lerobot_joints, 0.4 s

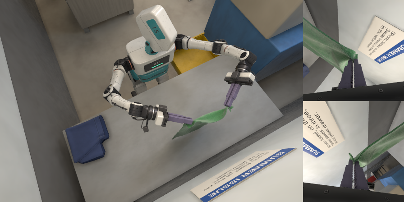R joints 118 30 -71 53 123 -58 106, 648 -84 1364, 57 80 -20, -62 25 -75, 6. L joints 115 32 -65 50 119 -62 104, 659 131 1357, 59 -78 -20, 61 26 75, 5. Torso joints 258. Base. Camera 736 -307 2154, -31 13 -94, 44 90 -2
{"right_j1.pos": 118.2, "right_j2.pos": 29.6, "right_j3.pos": -70.6, "right_j4.pos": 52.6, "right_j5.pos": 122.6, "right_j6.pos": -58.2, "right_j7.pos": 106.5, "right_grip.pos": 5, "left_j1.pos": 115.3, "left_j2.pos": 32.1, "left_j3.pos": -64.9, "left_j4.pos": 50.5, "left_j5.pos": 118.9, "left_j6.pos": -62.4, "left_j7.pos": 103.7, "left_grip.pos": 4, "t1.pos": 257.9, "forward.pos": 0.0, "left.pos": 0.0, "turn_left.pos": 0.0}

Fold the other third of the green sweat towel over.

{"right_j1.pos": 118.2, "right_j2.pos": 29.6, "right_j3.pos": -70.6, "right_j4.pos": 52.6, "right_j5.pos": 122.6, "right_j6.pos": -58.2, "right_j7.pos": 106.5, "right_grip.pos": 6, "left_j1.pos": 115.3, "left_j2.pos": 32.1, "left_j3.pos": -64.9, "left_j4.pos": 50.5, "left_j5.pos": 118.9, "left_j6.pos": -62.3, "left_j7.pos": 103.7, "left_grip.pos": 5, "t1.pos": 258.0, "forward.pos": -0.2, "left.pos": 0.0, "turn_left.pos": 0.0}
